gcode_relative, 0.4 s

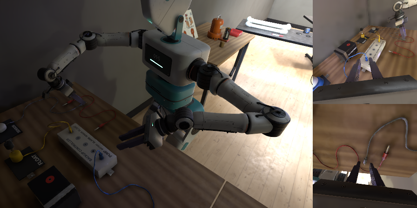R 469 -272 39, -49 -8 -87, 17 -99 0, 35. L 480 231 178, 63 -53 -57, -64 -76 0, 32. Base. Camera 701 661 762, -51 -58 -63, -79 61 7

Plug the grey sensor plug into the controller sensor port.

T1 G91 G1 X0.6 Y-0.4 Z-17.0 A0.0 B0.0 C0.0 S29.3
